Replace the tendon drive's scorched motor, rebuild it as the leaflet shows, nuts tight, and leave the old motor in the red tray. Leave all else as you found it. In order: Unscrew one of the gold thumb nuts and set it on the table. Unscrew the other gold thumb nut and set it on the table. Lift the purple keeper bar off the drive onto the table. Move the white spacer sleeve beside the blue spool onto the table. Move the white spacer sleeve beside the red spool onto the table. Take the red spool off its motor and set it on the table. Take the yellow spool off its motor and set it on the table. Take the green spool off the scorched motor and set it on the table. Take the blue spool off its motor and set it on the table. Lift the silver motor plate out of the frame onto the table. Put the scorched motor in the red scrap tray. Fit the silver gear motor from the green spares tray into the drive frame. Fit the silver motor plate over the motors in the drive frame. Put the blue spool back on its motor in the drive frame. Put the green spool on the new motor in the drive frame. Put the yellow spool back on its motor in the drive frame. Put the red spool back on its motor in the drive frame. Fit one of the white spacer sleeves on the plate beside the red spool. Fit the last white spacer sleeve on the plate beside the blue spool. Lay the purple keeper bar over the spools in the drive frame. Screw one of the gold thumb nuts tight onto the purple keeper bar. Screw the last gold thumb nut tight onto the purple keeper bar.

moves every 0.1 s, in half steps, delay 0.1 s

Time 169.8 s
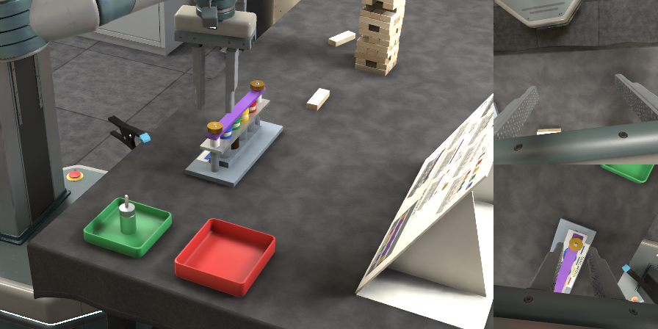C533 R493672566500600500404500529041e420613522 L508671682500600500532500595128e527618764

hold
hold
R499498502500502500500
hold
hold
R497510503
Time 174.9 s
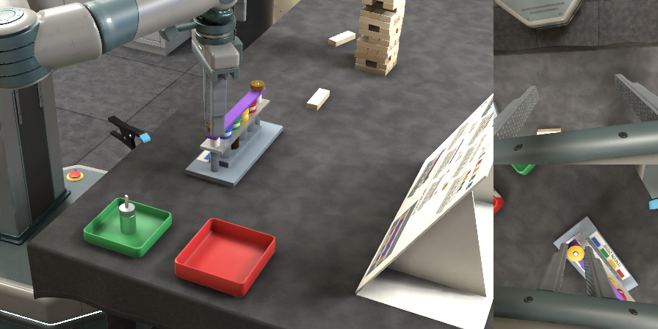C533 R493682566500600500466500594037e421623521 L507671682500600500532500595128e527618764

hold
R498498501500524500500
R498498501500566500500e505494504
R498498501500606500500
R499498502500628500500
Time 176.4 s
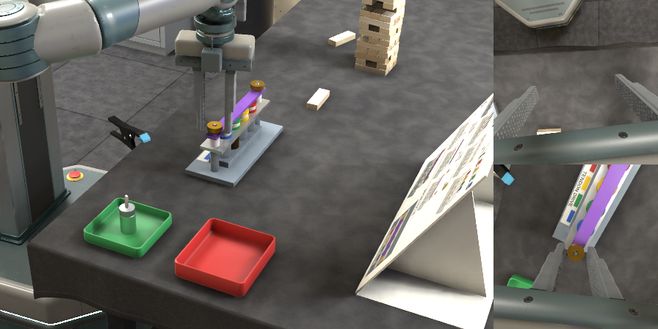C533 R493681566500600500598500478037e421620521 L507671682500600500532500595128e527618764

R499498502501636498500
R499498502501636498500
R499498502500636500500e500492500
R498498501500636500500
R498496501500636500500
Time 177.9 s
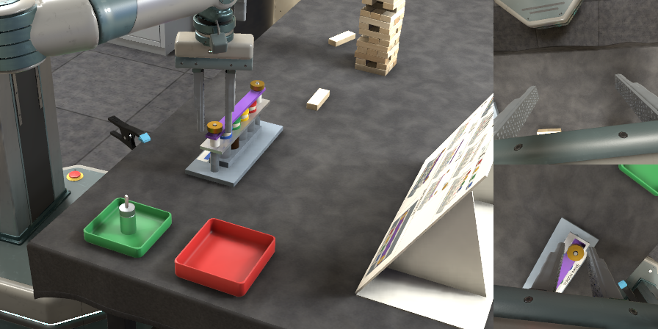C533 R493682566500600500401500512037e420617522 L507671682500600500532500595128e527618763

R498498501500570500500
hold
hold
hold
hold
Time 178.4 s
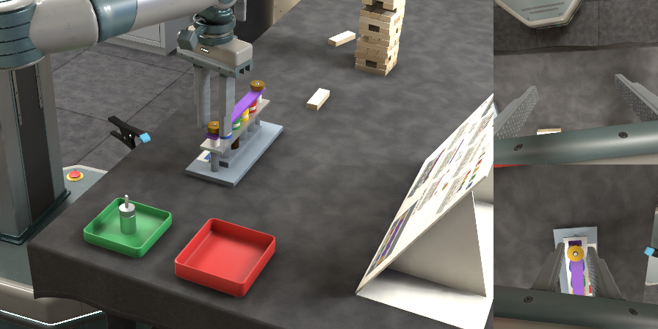C533 R493681566500600500420500559037e420616522 L507671682500600500532500595128e527618763

R499498502500500500463
hold
hold
hold
R499498502500474500500
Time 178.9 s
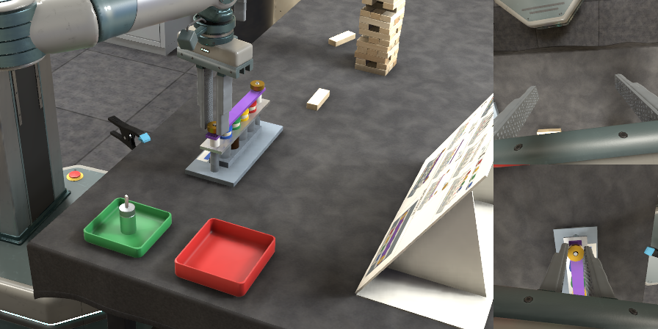C533 R493681566500600500420500559025e420616522 L507671682500600500532500595128e527618763

R499498502500432500500
R499498502500392500500
R498498501500372500500e506504502
R498498501500364500500
R498498501500364500500
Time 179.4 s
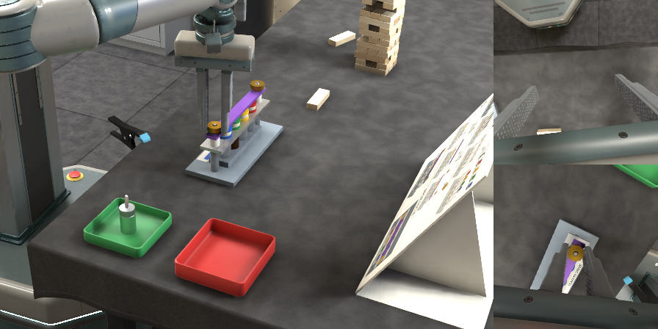C533 R493681566500600500400500502025e420617522 L507671682500600500532500595128e527618763

R498498501500364500500
R498498501498364499500e504504501
R498498501498362499500
R498498501500362500500
R498498501500362500500
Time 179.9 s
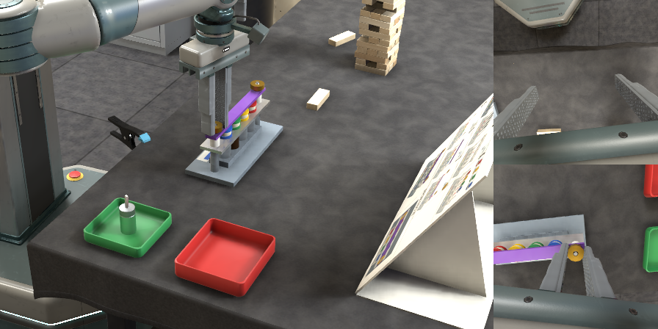C533 R493681566500600500446500416025e420618521 L508671683500600500532500595128e527618764

R498496501500364500500e504504501
R498496501500364500500
R498496501500364500500
R498496501500364500500
R498496501500364500500e504504501
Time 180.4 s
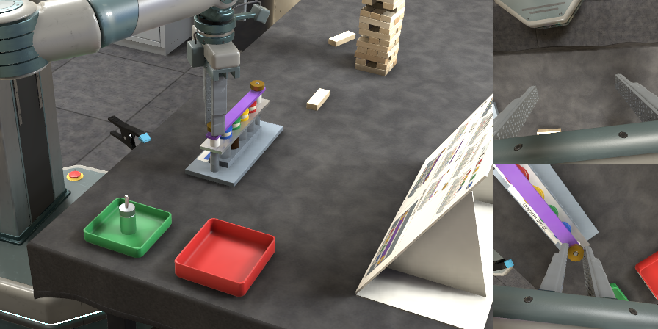C533 R493681566500600500543500410025e420619521 L508671682500600500532500595128e527618764

R498496501500362500500
R498496501500362500500
R498496501500362500500e504502501
R498496501500364500500
R498496501500364500500
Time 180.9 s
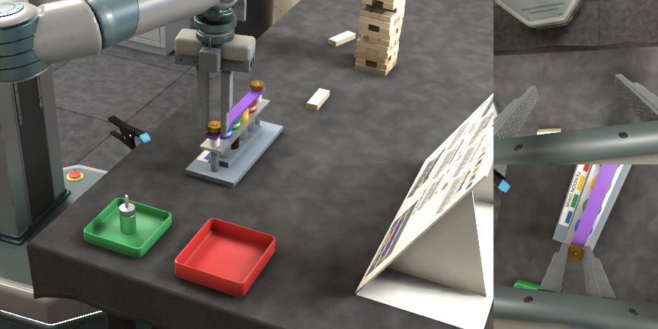C533 R493681566500600500599500490025e421620521 L508671682500600500532500595128e527618764

R498496501500364500500
R498496501500364500500e504504501
R498496501500364500500
R498496501500362500500
R498496501500362500500
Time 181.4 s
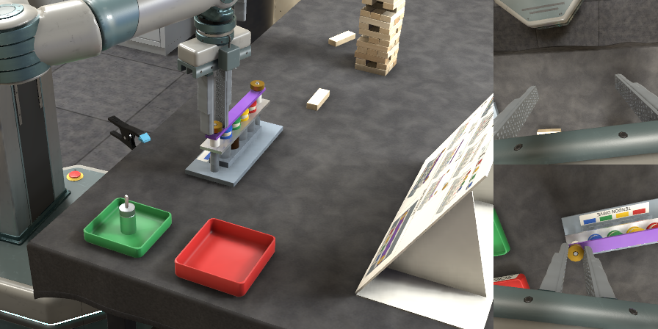C533 R493681566500600500561500579025e421621521 L507671682500600500532500595128e527618764

R499496502500362500500e504500501
R499496502500364500500
R499496502500388500500
R499496502500432500500
R499496502500470500512
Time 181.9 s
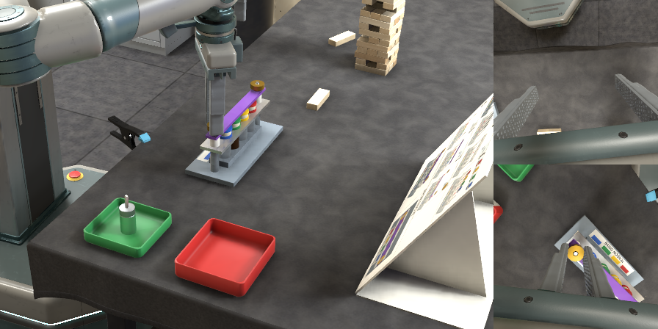C533 R493681566500600500471500596025e421622521 L507671682500600500532500595128e527618763

hold
R498498501
hold
R498500501500526500500
R499498502500568500500
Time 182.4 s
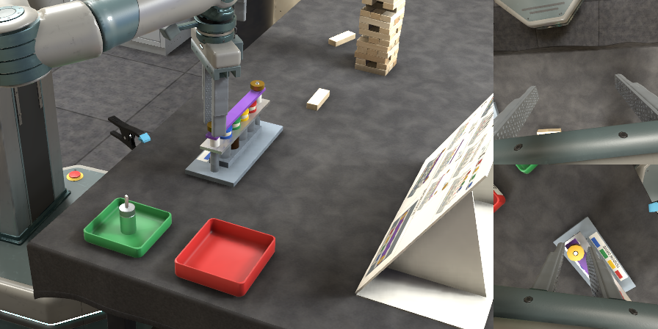C533 R493681566500600500465500594037e421622521 L507671682500600500532500595128e527618763

R499498502500608500500
R499498502500628500500e500492500
R498498501500634500500
R498496501498636499500
R498496501500636500500
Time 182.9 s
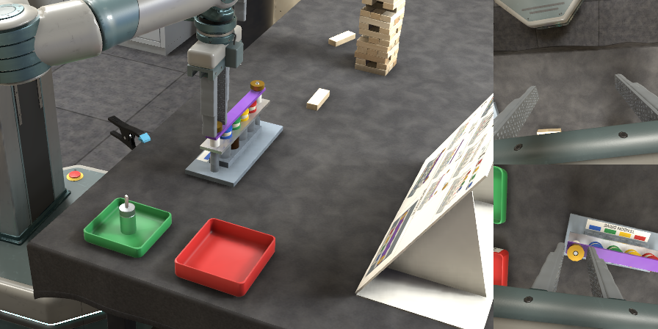C533 R493681566500600500544500590037e421621521 L507671682500600500532500595128e527618764

R499498502500636500500
R499498502500636500500e502496501
R498498501500638500500
R498498501500638500500
R498498501500636500500e500496500
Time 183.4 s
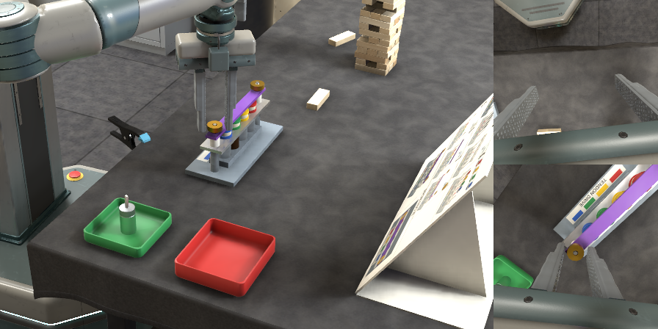C533 R493681566500600500600500510037e421621521 L507671682500600500532500595128e527618764

R499498502500636500500
R499498502498636499500
R499498502498636499500e500490500
R499498502498636499500
R499496502501636498500
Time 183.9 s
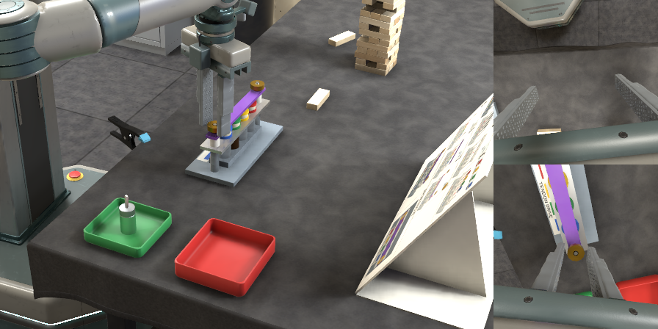C533 R493681566500600500561500421037e421620522 L507671682500600500532500595128e527618764

R498498501501636498500
R498498501501636498500
R498498501500636500500e500496500
R499498502500636500500
R499498502500636500500
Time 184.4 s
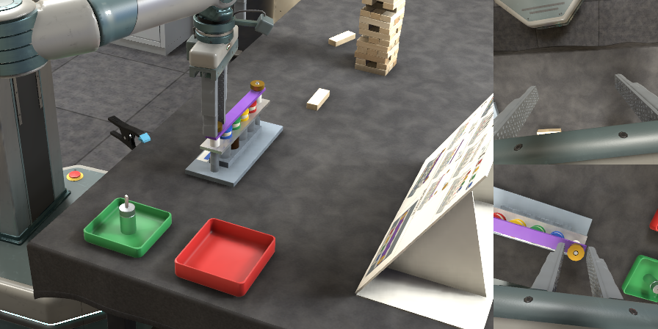C533 R493681566500600500465500406037e420619521 L507671682500600500532500595128e527618764

R499498502500636500500e505490504
R498498501500636500500
R498496501500636500500
R498496501500636500500
R498498501500636500500
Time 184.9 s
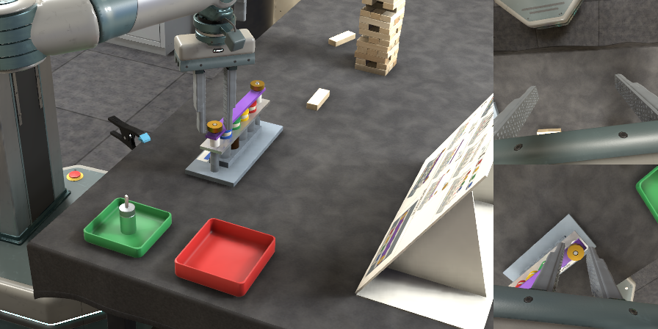C533 R493681566500600500402500480037e420617522 L507671682500600500532500595128e527618763

R499498502500636500500e504494501
R499498502500612500500
R499498502500570500500
hold
hold
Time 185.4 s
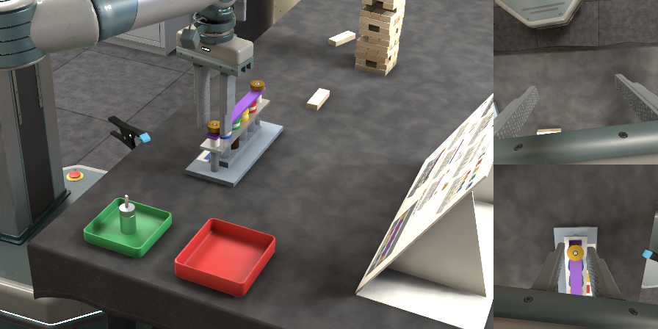C533 R493681566500600500418500557037e420616522 L507671682500600500532500595128e527618763

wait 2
R498496501500500500463
hold
R498498501
hold
R498498501500476500500
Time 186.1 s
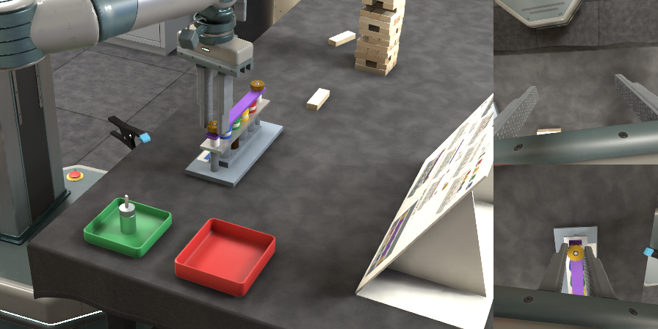C533 R493681566500600500419500558026e420616522 L508671682500600500532500595128e527618764

R498498501500432500500
R498498501500392500500e504504501
R498498501500372500500
R498498501500366500500
R498498501498364499500
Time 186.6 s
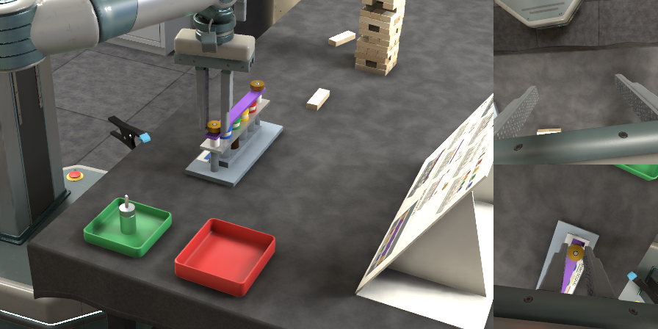C533 R493681566500600500401500511026e420616521 L507671682500600500532500595128e527618764

R498498501498362499500e504504501
R499496502498364499500
R499496502500364500500
R499496502500364500500
R499496502500364500500e504502501
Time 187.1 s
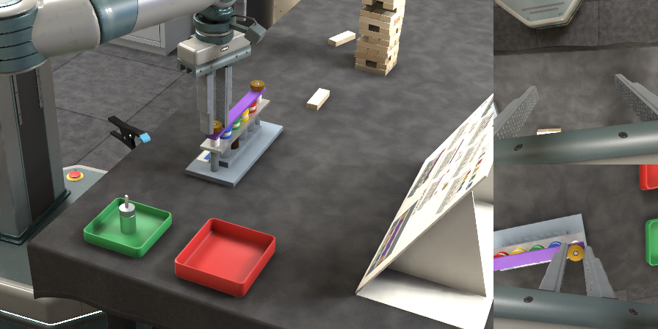C533 R493681566500600500438500421026e420618521 L507671682500600500532500595128e527618764

R498498501500364500500
R498498501500364500500
R498498501500362500500
R498496501500362500500
R499496502500364500500e506506502
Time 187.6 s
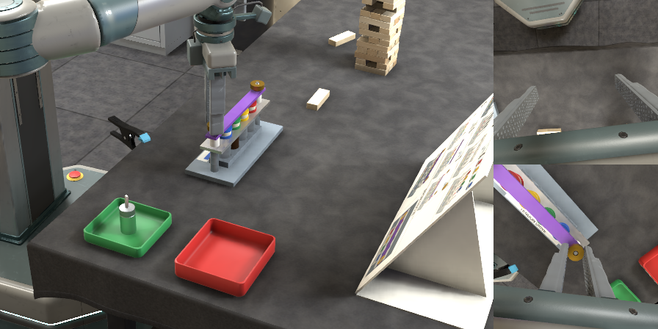C533 R493681566500600500534500406025e420619521 L507671682500600500532500595128e527618764

R499496502500364500500
R499496502500364500500
R499496502500364500500e504502501
R499496502500364500500
R498496501500364500500
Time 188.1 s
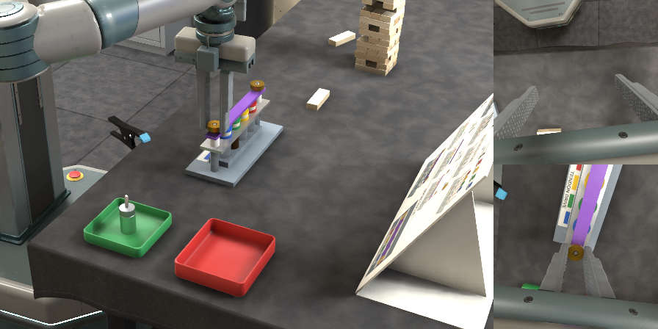C533 R493681566500600500598500480025e421620521 L507671682500600500532500595128e527618764

R498496501500362500500
R498496501500362500500e502500501
R498496501500364500500
R498496501500364500500
R499496502500364500500
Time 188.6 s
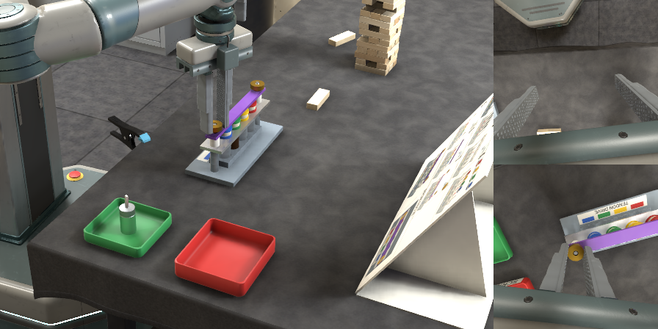C533 R493681566500600500568500573025e421621521 L508671682500600500532500595128e527618764

R499496502500364500500
R499496502500364500500e506506502
R498496501500388500500
R498496501500430500500
R498496501500470500512
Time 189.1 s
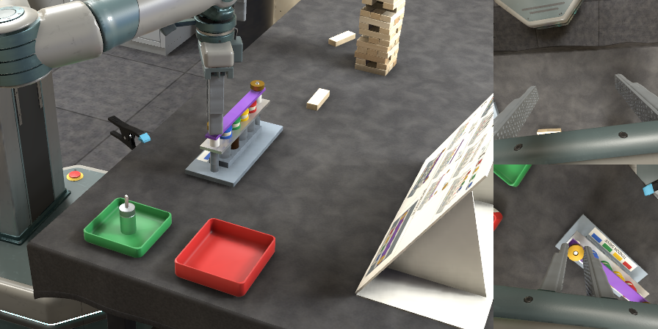C533 R493681566500600500477500597025e421622521 L507671682500600500532500595128e527618764

hold
hold
hold
R499500502500526500500
R499500502500568500500
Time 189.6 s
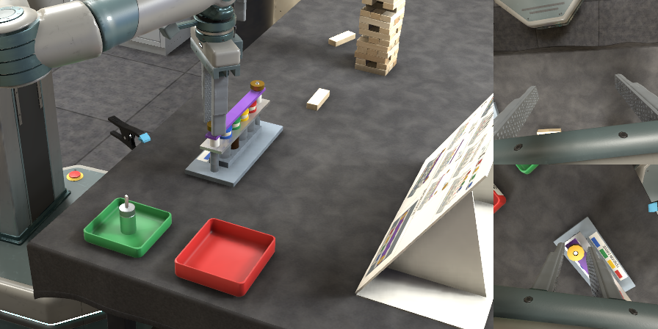C533 R493681566500600500464500593037e421622521 L507671682500600500532500595128e527618763

R499498502500608500500e502496501
R499498502500628500500
R499498502500634500500
R498498501500636500500e500494500
R498498501500636500500
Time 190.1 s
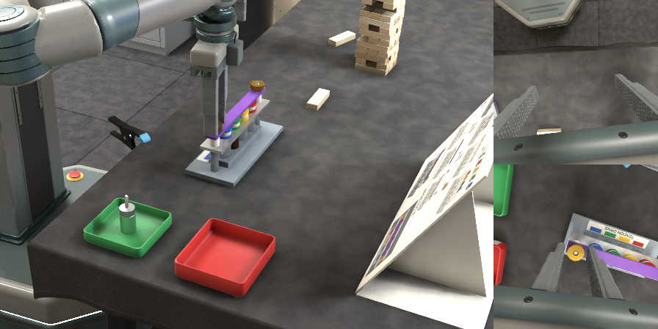C533 R493681566500600500534500594037e421622521 L507671682500600500532500595128e527618764

R498496501500636500500
R498498501500636500500
R499498502500636500500e500494500
R499498502500638500500
R499496502500636500500
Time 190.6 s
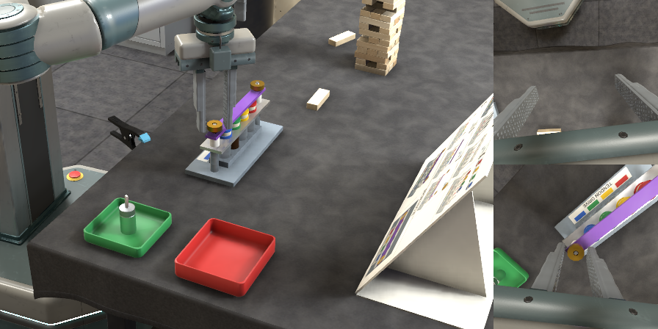C533 R493681566500600500598500520037e421621521 L507671682500600500532500595128e527618764

R498498501500636500500
R498498501498636499500e500492500
R498498501498636499500
R499498502500636500500
R499498502500636500500
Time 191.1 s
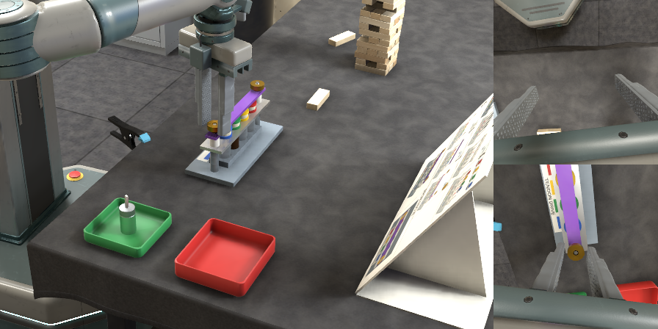C533 R493681566500600500569500427037e421619521 L507671682500600500532500595128e527618764

R499498502500636500500e500494500
R498498501500636500500
R498498501498636499500
R498496501498636499500
R499498502498636499500e502494501
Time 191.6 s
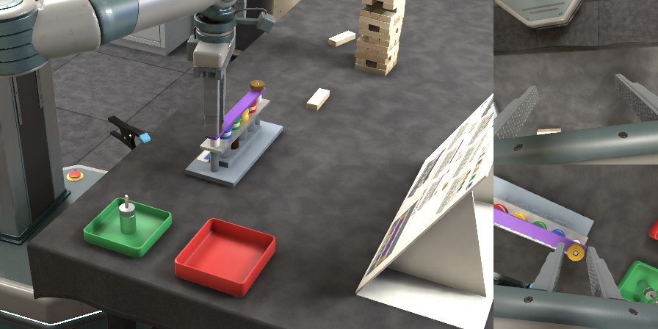C533 R493681566500600500475500403037e420618522 L507671682500600500532500595128e527618764

R499498502500636500500
R499498502500638500500
R499498502500638500500e500494500
R499498502500636500500
R499498502500636500500
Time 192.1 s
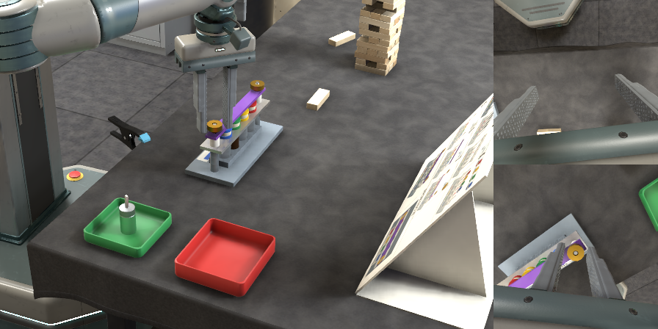C533 R493681566500600500404500471037e420617522 L507671682500600500532500595128e527618764

R498498501500636500500e503490503
R498498501498612499500
R498496501498568499500
R498496501500528500500
hold
